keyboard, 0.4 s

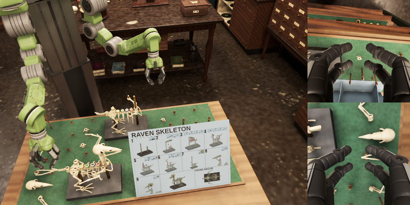R -496 844 532, -5 97 -23, -99 -7 -9, 24, tips 19 -20 146, 18 20 147, -18 20 146, -18 -20 147. L -21 797 1023, 4 98 -20, 98 0 19, 24, tips 18 20 147, 18 -20 146, -18 -19 146, -18 19 146. Base. Camera 979, -3 69 73, 100 4 0

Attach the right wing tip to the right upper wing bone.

R> a24 f46 s70 k2 q9 j3 x1
